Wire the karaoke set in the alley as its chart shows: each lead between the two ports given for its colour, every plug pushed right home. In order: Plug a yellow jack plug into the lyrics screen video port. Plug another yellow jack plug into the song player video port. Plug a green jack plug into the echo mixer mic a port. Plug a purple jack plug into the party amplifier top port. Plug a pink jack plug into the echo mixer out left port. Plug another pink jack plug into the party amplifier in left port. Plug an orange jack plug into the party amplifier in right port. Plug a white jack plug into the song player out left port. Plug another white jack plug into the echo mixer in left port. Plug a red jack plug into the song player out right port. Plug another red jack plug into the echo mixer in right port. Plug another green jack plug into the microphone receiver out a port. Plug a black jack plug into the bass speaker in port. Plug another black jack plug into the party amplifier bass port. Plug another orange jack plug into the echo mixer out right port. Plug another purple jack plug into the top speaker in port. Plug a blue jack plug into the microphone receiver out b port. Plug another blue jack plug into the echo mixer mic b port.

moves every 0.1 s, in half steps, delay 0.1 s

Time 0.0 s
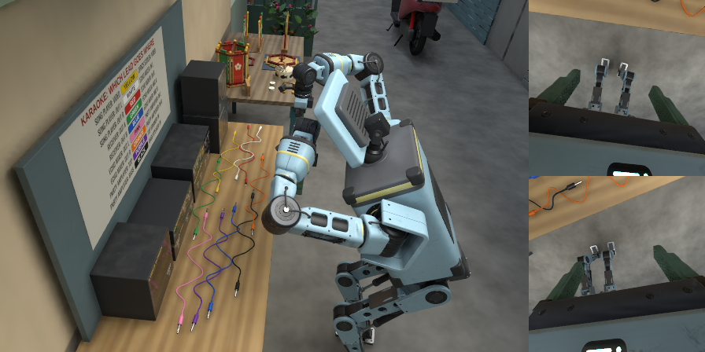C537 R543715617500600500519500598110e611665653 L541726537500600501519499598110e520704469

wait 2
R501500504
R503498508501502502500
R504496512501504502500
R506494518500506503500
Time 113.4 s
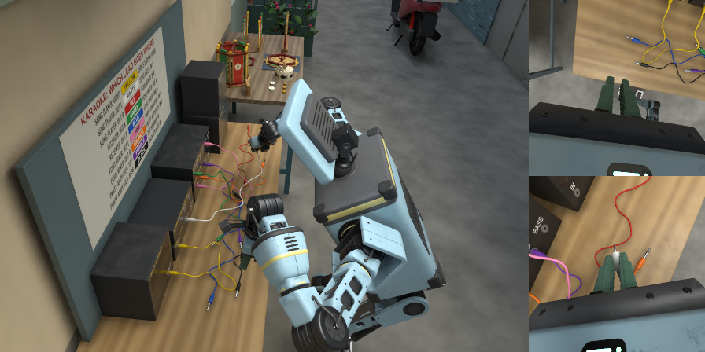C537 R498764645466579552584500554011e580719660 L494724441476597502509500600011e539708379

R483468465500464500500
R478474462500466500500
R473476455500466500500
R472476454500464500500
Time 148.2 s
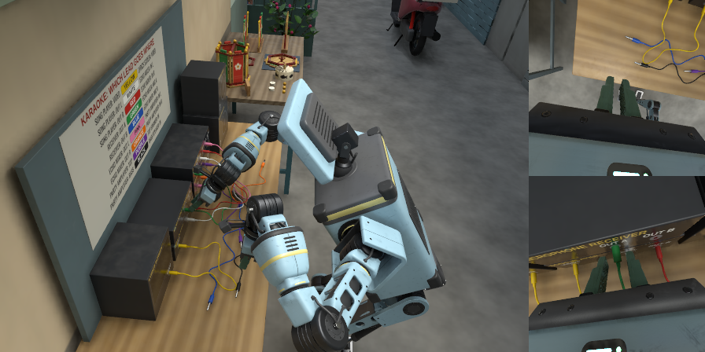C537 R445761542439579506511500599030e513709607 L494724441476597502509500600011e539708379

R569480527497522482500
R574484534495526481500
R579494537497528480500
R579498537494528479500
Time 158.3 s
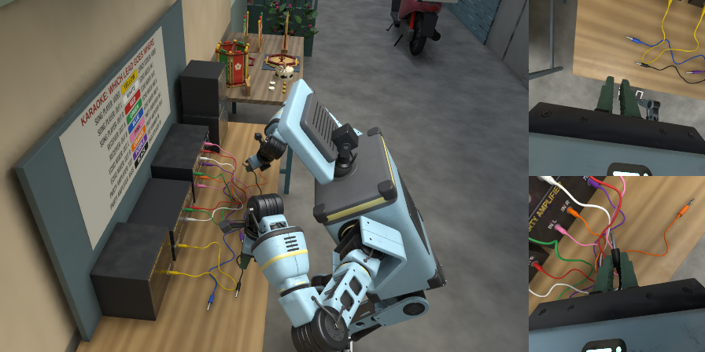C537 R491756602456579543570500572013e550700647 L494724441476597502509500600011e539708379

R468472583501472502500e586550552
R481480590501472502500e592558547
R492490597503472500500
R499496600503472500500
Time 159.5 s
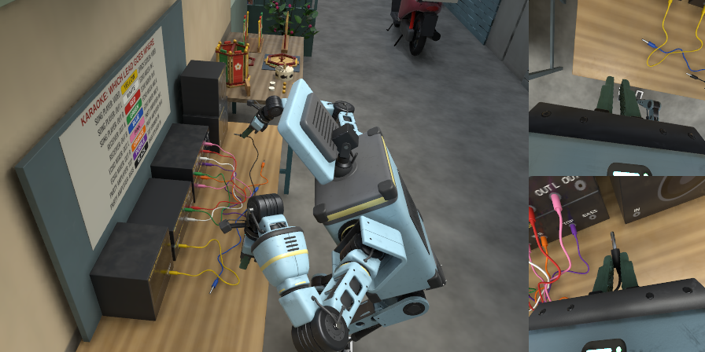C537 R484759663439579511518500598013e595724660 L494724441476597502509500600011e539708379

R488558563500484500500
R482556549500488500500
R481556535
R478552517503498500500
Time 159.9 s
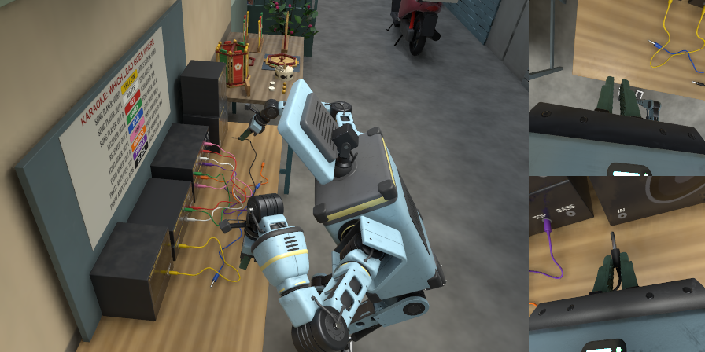C537 R481772674439579505509501600013e591723660 L494724441476597502509500600011e539708379

R475550507502500499500
R472550499
R474546495
R484526495
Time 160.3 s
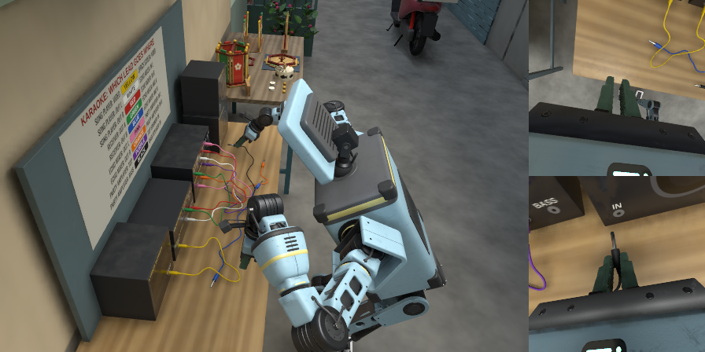C537 R475783675439579505509500600013e583723660 L494724441476597502509500600011e539708379

R496508498
hold
hold
R491500515
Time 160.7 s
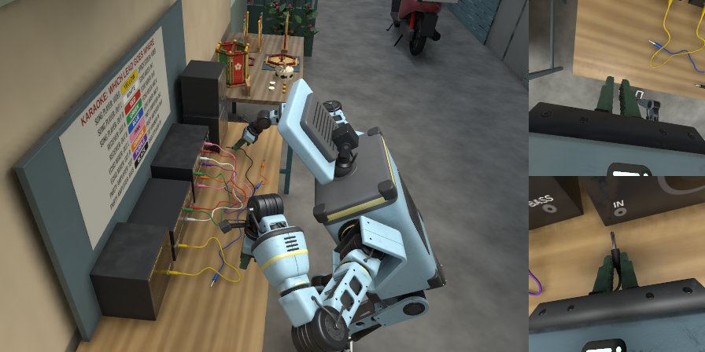C537 R474784675439579506509500600013e583723660 L494724441476597502509500600011e539708379

R481500527
R478500524
R481500517
R489500509
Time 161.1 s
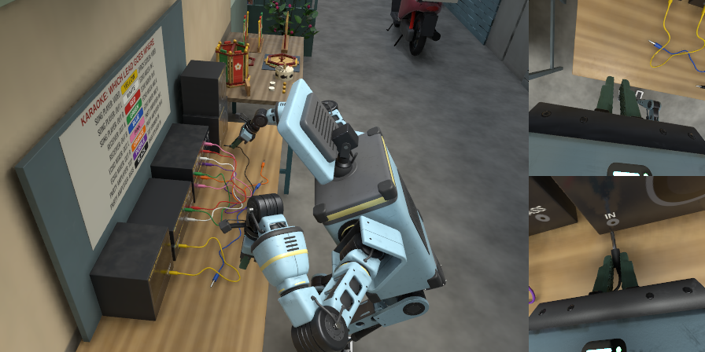C537 R470784679439579505509500600013e577723659 L494724441476597502509500600011e539708379

hold
hold
hold
hold
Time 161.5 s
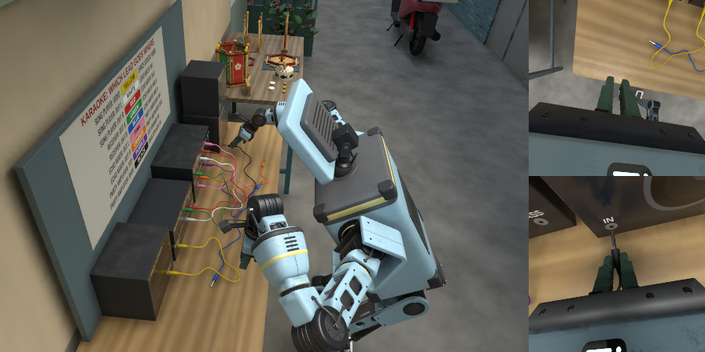C537 R470784680439579506509500600013e577723659 L494724441476597502509500600011e539708379

R501500502
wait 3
R491498502
R482498503
R480500503
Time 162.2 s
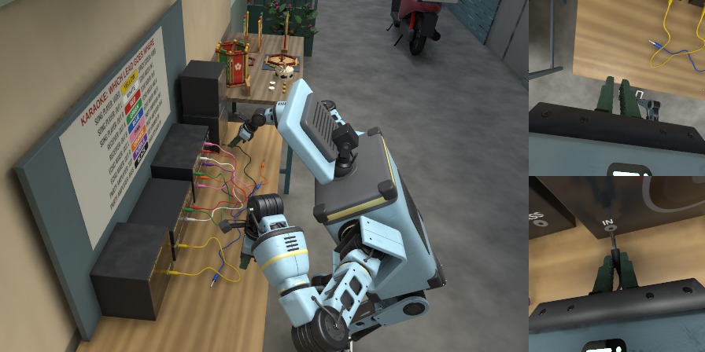C537 R468784680439579506509500600013e575723659 L494724441476597502509500600011e539708379

R481500502
hold
R496500501
hold
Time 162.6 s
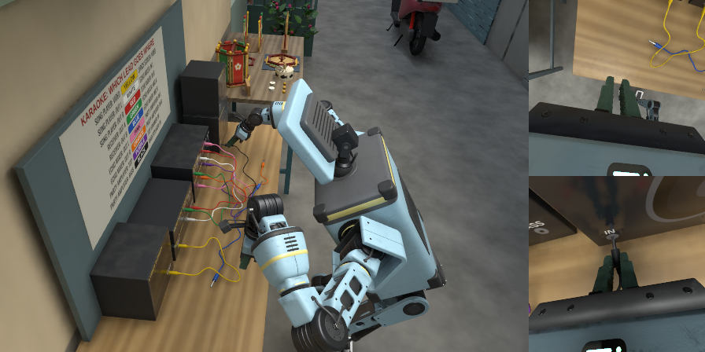C537 R465784680439579506509500600013e572723659 L494724441476597502509500600011e539708379

hold
R488500501e486492498
R478500502
R472500504
R471500505
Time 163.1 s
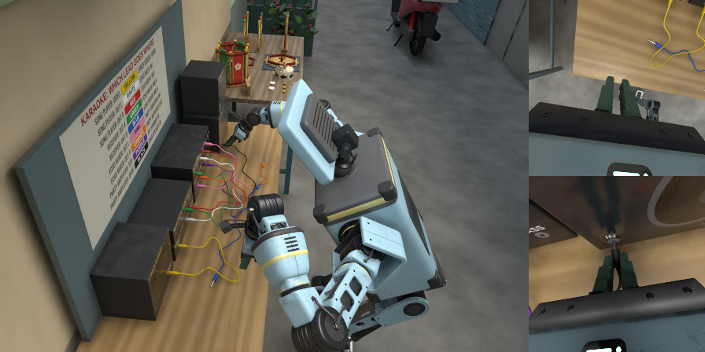C537 R463784681440580505509500600013e568722658 L494724441476597502509500600011e539708379

R468500504
R465502504
R474502502
hold
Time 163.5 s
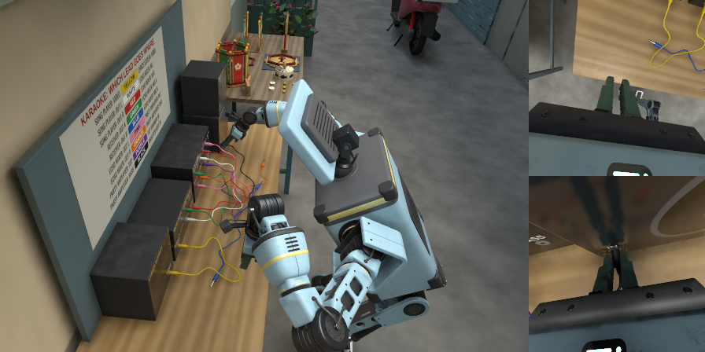C537 R460784681441580505509500600013e564722656 L495724441476597502509500600011e539708380

hold
R491500502
R501500502501500504514
R503500500501500504500
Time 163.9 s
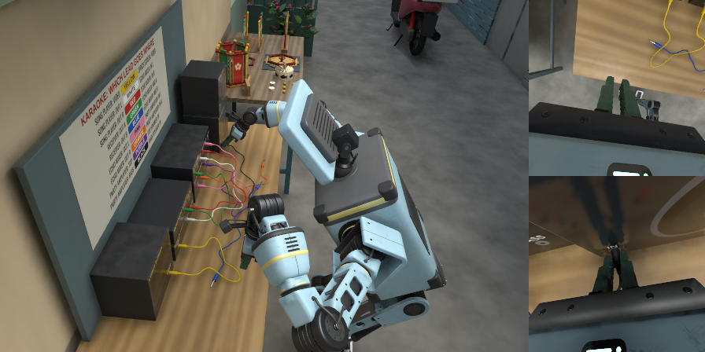C537 R460784681440580505509500600021e565722657 L494724441476597502509500600011e539708379

hold
hold
R503496500
R517478499
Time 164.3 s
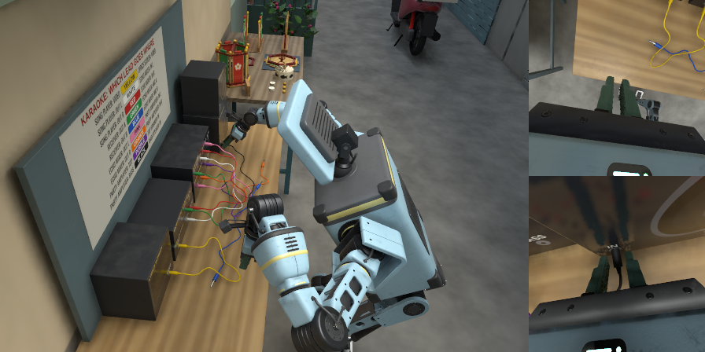C537 R461784681439579506509500600027e567722657 L494724441476597502509500600011e539708379

R532454496500500500504
R533434484500496497500
R524424476499494496500
R514422466498490494500
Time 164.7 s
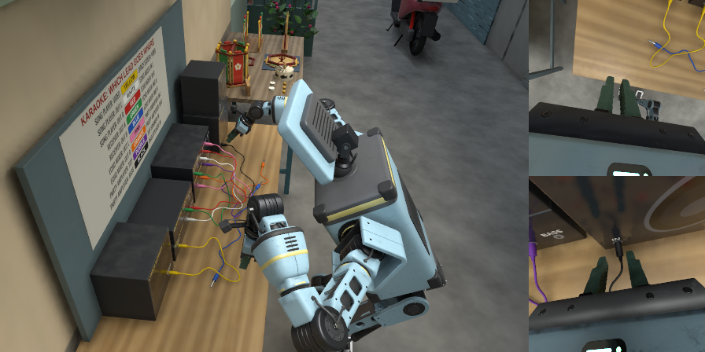C537 R467770678440580504507500600031e575720659 L494724441476597502509500600011e539708379

R511426456499488493500
R514444439501488492500e510486500
R520464424501486492500e514488499
R521484410500484490500e513494500
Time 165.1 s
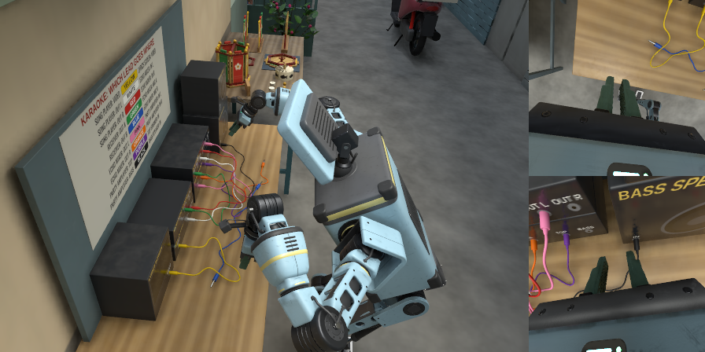C537 R471758665444583499497499600031e578717659 L494724441476597502509500600011e539708379

R523496402500484490500e508498501
R524500400500484490500
R526502399498486491500
R526504399498486491500
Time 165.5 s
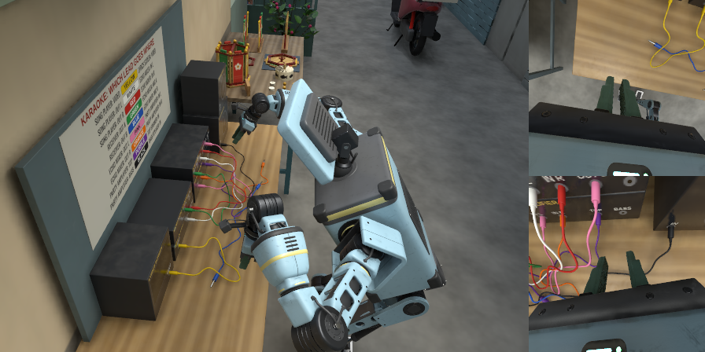C537 R476757643451587493486500599031e580717660 L494724441476597502509500600011e539708379

R526502399501484492500
R524500400503484490500
R524502400503484490500e475482494
R525502398501484492500e468478492
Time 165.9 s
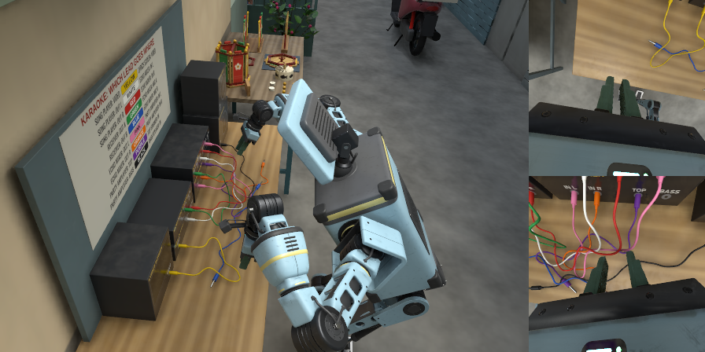C537 R482758621457590490475499597031e576715659 L494724441476597502509500600011e539708379

R526500399501484492500e465480491
R525504402501484492500e460476488
R525506402501484492500e451476482
R524510400503486490500e444476480
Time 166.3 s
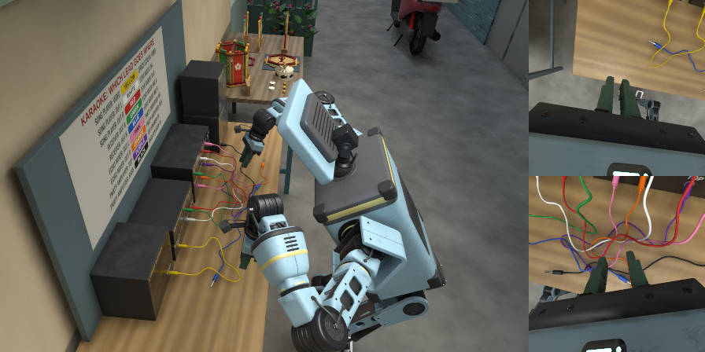C537 R488758599464592487463499593031e567710656 L494724441476597502509500600011e539708379

R525514402503486490500e442474477
R524518403501484492500
R525524405503484490500
R525526405504486492500
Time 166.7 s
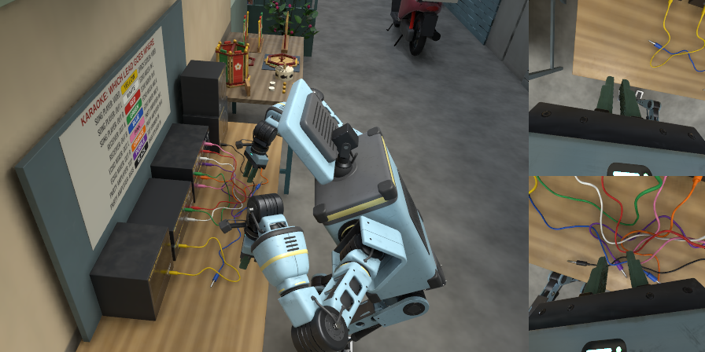C537 R493761580471595485454500589031e557706652 L494724441476597502509500600011e539708379

R523522412502486493500e433482456
R514514446e460484468
R505504484e489492489
R500500500500500500500e498498497
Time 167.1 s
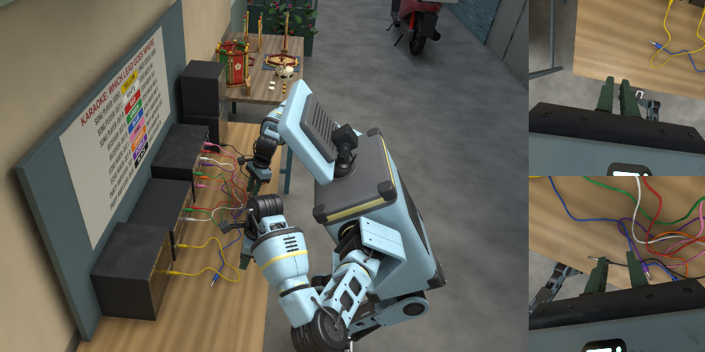C537 R497765565476596486448500585031e543702643 L494724441476597502509500600011e539708379

Re499500498
hold
hold
hold
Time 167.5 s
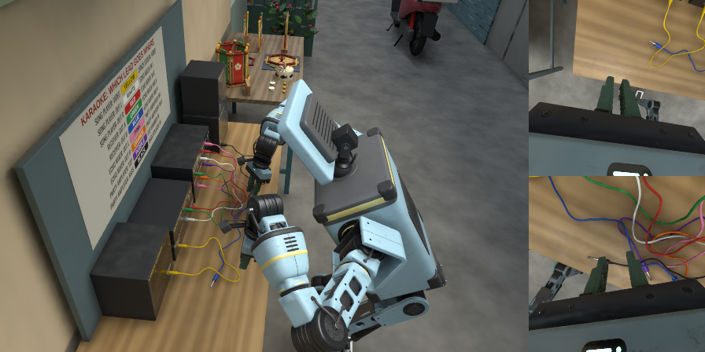C537 R497765565477596486448500585031e543702643 L494724441476597502509500600011e539708379

R504504499495488504500 L487528525501486507519
R510510497489474509500 L475556550500470513500
R510514497487470510500 L470564559498466514500
R512514496489470509500 L471562558498466517500e450498536
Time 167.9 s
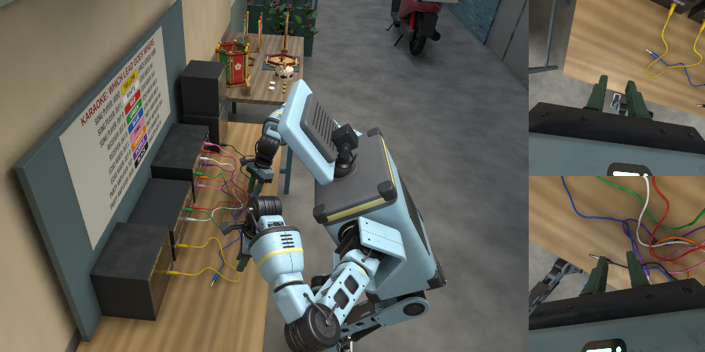C537 R499767565475594476435502576031e547706647 L489734450469595497492501600030e532709383

R514512495489470509500 L473564556498466517500e446496542
R515512496489472509500 L473564556498466517500
R513514497487472510500 L471564558495466516500
R513514497486470508500 L471562558494468515500
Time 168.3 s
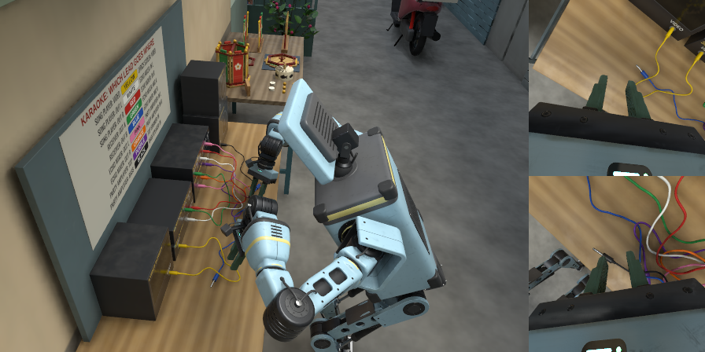C537 R502770564476589462420503559031e554711651 L483748463460590485466501594030e518709395

R513512497488470507500 L472562559494468515500e436492585
R512510496489472509500 L471562558494466515500e444474591
R515512496489472509500 L471562558493466513500e448472603
R513512497487470510500 L473562556493466513500e453486612
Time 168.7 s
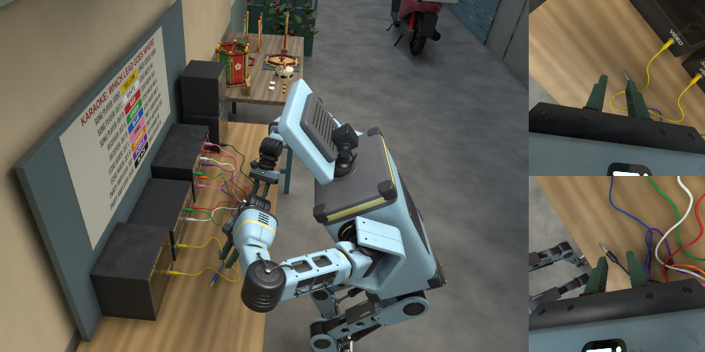C537 R505773563481584449408503540031e559716654 L477763476457585469443501582030e505706416

R513512497487470510500 L473562556490466513500e458498616
R513510497489474509500 L473558554491468512500e468502613
R509506498494484505500 L486536534496482508500
hold
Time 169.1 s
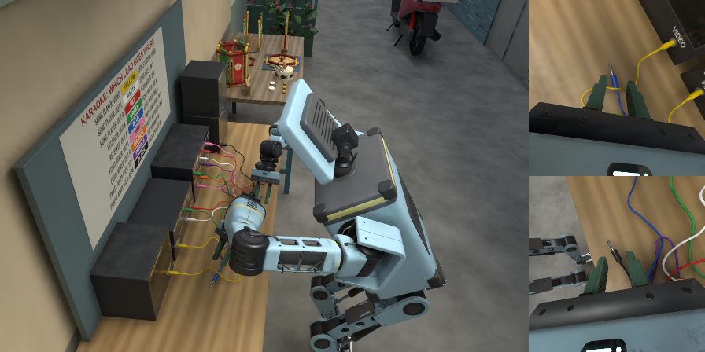C537 R507775563486579440403500523031e562719656 L472774486459579455427500568030e498706435

L500500500500500500500
hold
L500500500
R499506498 L499504496500500500497
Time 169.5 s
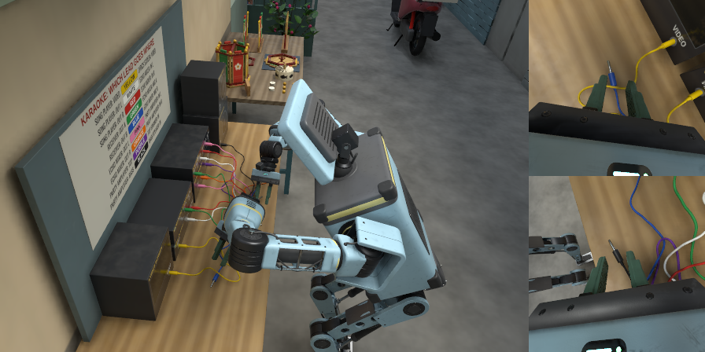C537 R507775563486579440402500522031e562719656 L472774486459579454426500567030e497707438

R499532486 L490528480500494500500
R496560475 L480556467502490499500
R496562478 L482564471502492499500
R499548488 L491556485500494500500
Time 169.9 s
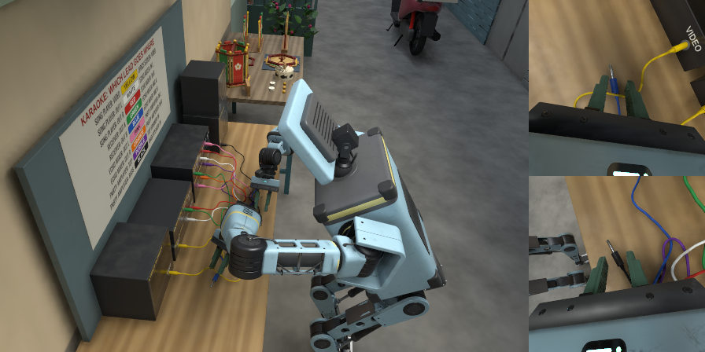C537 R507785559487579440402500522031e557723654 L468784481462579452423500563027e497713435

R500536497e485506494 L500542503e497522512
R500530500 L504530515e495514519
R498516501 L504516512e497508510
R500506500502500499500 Le499502506
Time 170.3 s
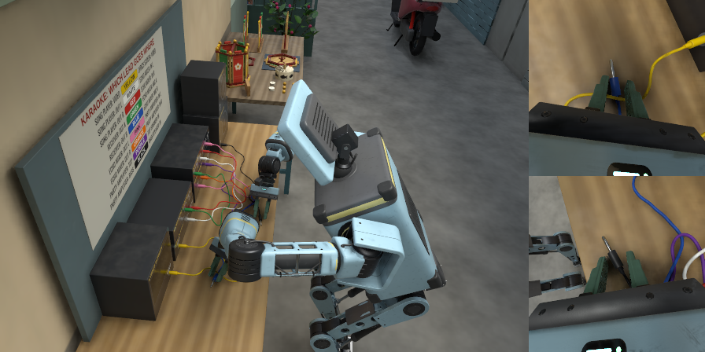C537 R507791558486578439402500522030e555724653 L468790482461578451421500562027e496716437

R500506500502500499470 L503512508503502498473
hold
hold
hold
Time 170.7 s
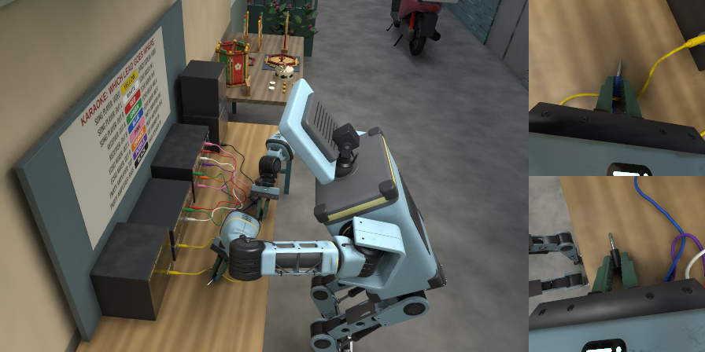C537 R508791558487579440402500522013e555724653 L469790482461578451421500562013e496716438

hold
hold
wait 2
R504474502 L497504500
R512444509500502500500 L494496495
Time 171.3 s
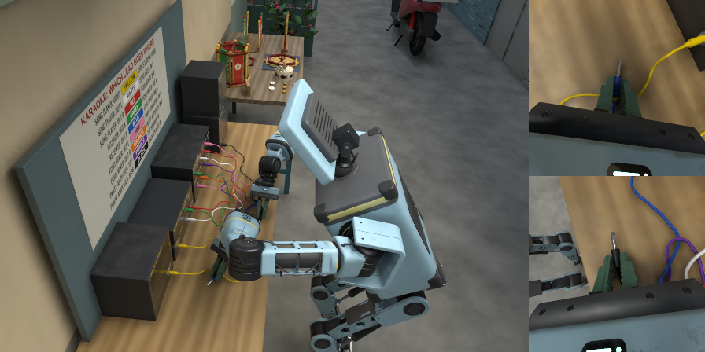C537 R507790558487579440402500522013e556723653 L469790482461578451421500562012e496715438

R518442529500512500500 L494496495
R520460553500522500500
R520472575500530500500
R519480587499536498500
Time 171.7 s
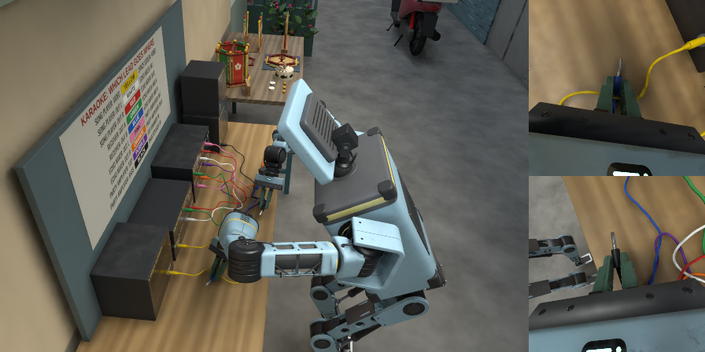C537 R511779567479579442406500533013e574722659 L468789481462579453422500562012e496715436

R517484591499538498500
R517486591500536500500
R513490591500536500500e608520492
R510492591500536500500e596522487
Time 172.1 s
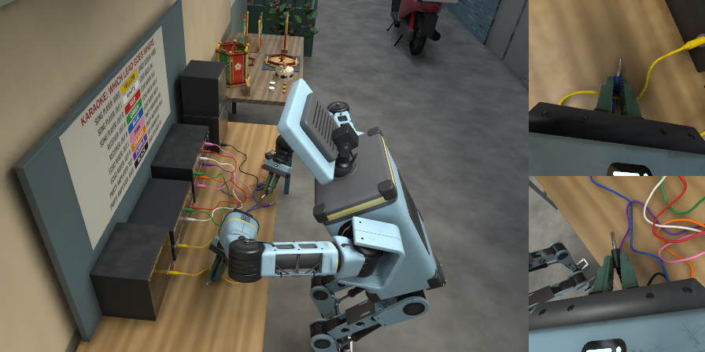C537 R515776587464579450419500558013e599726660 L468789481462579452422500562012e496715436

R507494594502538499500e586522484
R505496592502538499500
R504498593500536500500
R503498596500536500500
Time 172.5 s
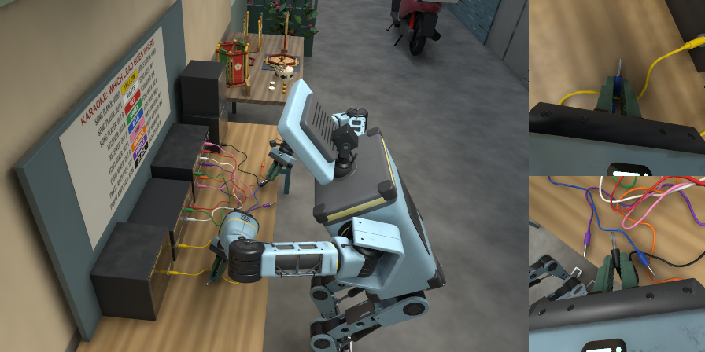C537 R516774607451579462439501579013e616729656 L468789481462579452422500562012e496715436

R505496595500536500500e548512480
R504496593500538500500e539512482
R503496596500538500500e533510484
R503496599502536499500e521508488
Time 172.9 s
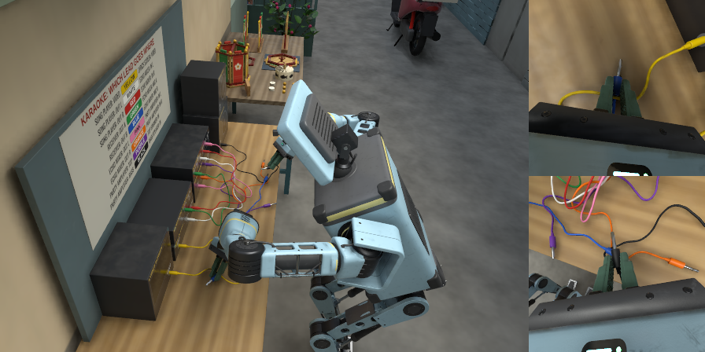C537 R517774629443578477463501593013e626732652 L468789481462579452422500562012e496715436

R501496600502534499500e512504493
R498492602501532502500e509502495
R497492604501528502500e500500500
R496492606500528500500e491498505
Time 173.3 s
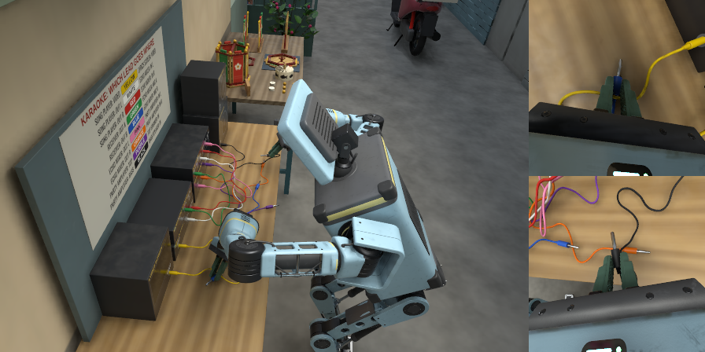C537 R516772651439579492488500599013e627732651 L468789481462579452422500562012e496715436

R495492608500528500500e483498508
R494494600502526499500e480494510
R496498561502518499500 L500500500
R499498518
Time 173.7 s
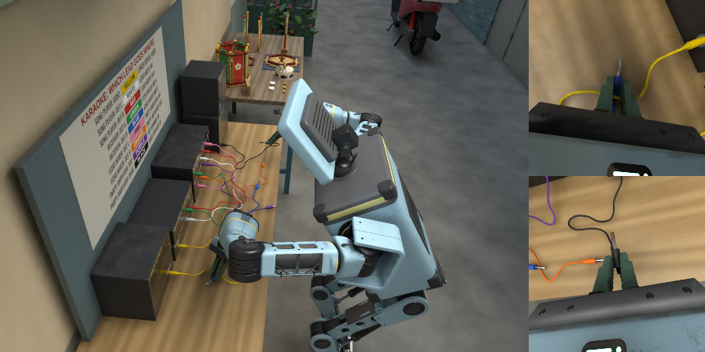C537 R515771673439579504507501600013e624731653 L468789482462579452422500562012e496715436

hold
R502500499
hold
hold
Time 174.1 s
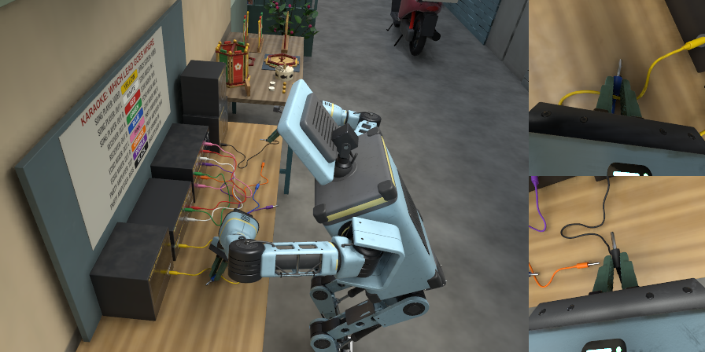C537 R515771674439579505509500600013e624731653 L468789481462579452422500562012e496715436

R461500479
R422502462
R406502454
R409502454
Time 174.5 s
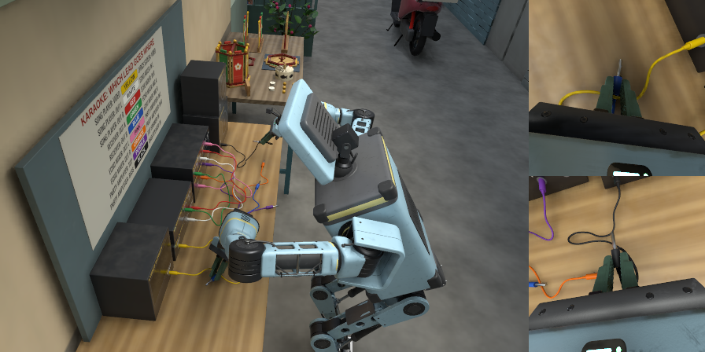C537 R502771667439579505509500600013e612728657 L468789481462579452422500562012e496715436

R414502458
R418504460
R425510462498500501500
R430514465496500501500
